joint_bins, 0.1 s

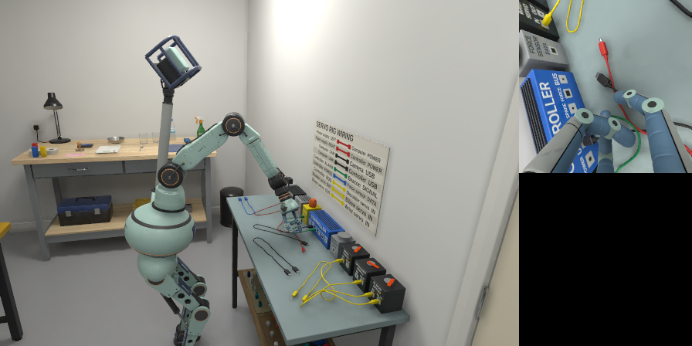R joints 12 36 104 -76 26 -61, 536 -238 58, 29 -52 -80, -38 71 -60, 31, tips 0 28 102, 19 11 147, -18 11 147. Torso joints 266. Base. Camera -18 -1521 795, 25 91 -32, 97 -26 3

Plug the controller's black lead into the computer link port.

130 130 124 137 129 120 56 128 128 128 128 128 128 128 128 128 128 128 128 128
